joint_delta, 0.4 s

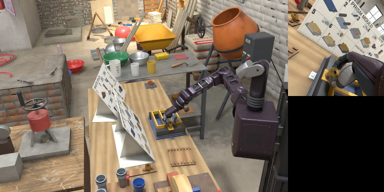R joints 109 76 -124 119 61 -43 42, 462 -277 90, 0 0 -100, 97 23 0, 26, tips 13 18 105, 19 57 105, 5 57 105, -9 34 55, -18 33 50. Torso joints 597. Base. Camera 225 1069 1031, 24 -84 -48, -97 -25 -6

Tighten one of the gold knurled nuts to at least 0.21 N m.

R493497507513463475569481t503530490i499487496m499488495r500500497l501500498 B500500500
